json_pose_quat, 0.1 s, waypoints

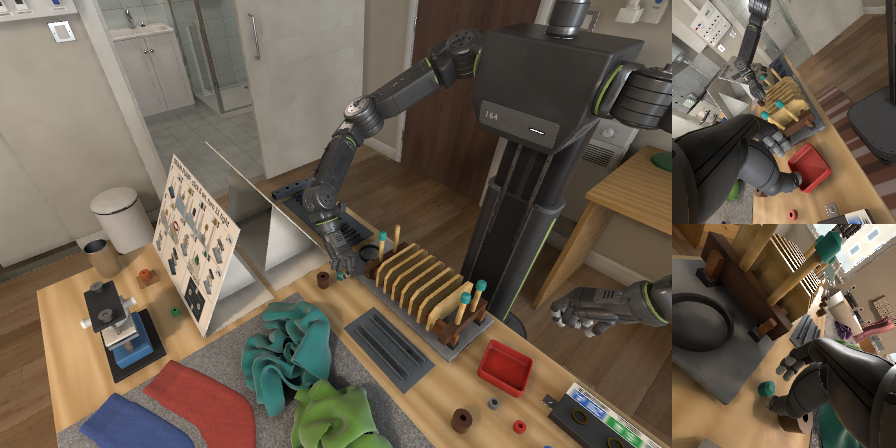R 529 -140 33, 15 -1 -99, -3 100 -1, 28, tips 13 19 105, 20 60 105, 5 60 105, -8 33 55, -18 33 50. L 369 341 187, 1 1 -100, -22 98 1, 29, tips 13 -19 104, 20 -60 105, 5 -60 105, -8 -34 55, -18 -33 50. Base. Camera 917 368 734, -46 -61 -65, -79 61 -2
{"right": {"position": [0.529, -0.140, 0.033], "rotation": [0.074, -0.015, 0.997, -0.004], "gripper": 0.028, "thumb": [0.013, 0.019, 0.105], "index": [0.020, 0.060, 0.105], "middle": [0.005, 0.060, 0.105], "ring": [-0.008, 0.033, 0.055], "little": [-0.018, 0.033, 0.050]}, "left": {"position": [0.369, 0.341, 0.187], "rotation": [0.005, -0.109, 0.994, 0.004], "gripper": 0.029, "thumb": [0.013, -0.019, 0.104], "index": [0.020, -0.060, 0.105], "middle": [0.005, -0.060, 0.105], "ring": [-0.008, -0.034, 0.055], "little": [-0.018, -0.033, 0.050]}, "base": [0.000, 0.000, 0.000]}

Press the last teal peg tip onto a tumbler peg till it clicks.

{"right": {"position": [0.530, -0.139, 0.017], "thumb": [0.012, 0.018, 0.105], "middle": [0.005, 0.060, 0.106]}, "left": {"position": [0.369, 0.341, 0.186], "rotation": [0.005, -0.114, 0.994, 0.003], "ring": [-0.008, -0.034, 0.054], "little": [-0.018, -0.033, 0.049]}, "base": [0.000, 0.001, 0.000]}
